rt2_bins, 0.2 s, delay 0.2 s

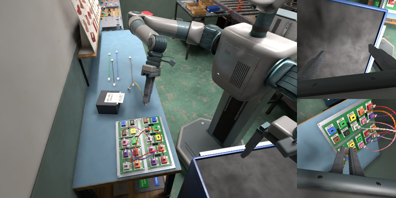R 550 -101 952, 39 33 -86, 70 50 51, 13. L 452 399 1063, 0 0 -100, 0 -100 0, 128. Base. Camera 805 403 1509, -33 -63 -70, -88 47 -1

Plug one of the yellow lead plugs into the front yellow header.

0 126 143 130 106 117 145 255 128 128 128 128 128 128 0 128 128 128
